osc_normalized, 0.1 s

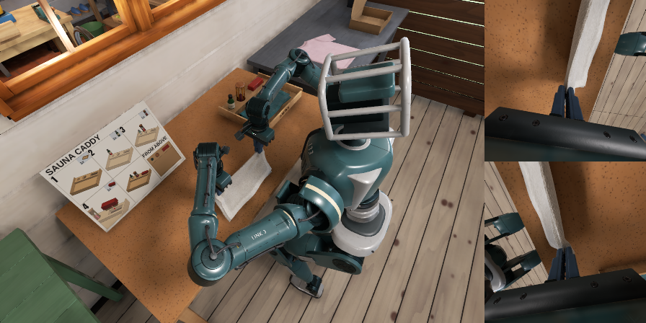R 327 37 122, 0 0 -100, 100 -9 0, 4. L 348 271 117, 0 0 -100, -99 10 0, 5. Base. Camera -21 589 883, 38 -48 -79, -83 -56 -5

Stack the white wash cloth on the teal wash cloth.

[-0.008, -0.038, 0.130, 0.002, -0.002, 0.008, 1.00, -0.013, -0.036, 0.129, -0.002, -0.004, 0.008, 1.00, 0.000, 0.000, 0.000]
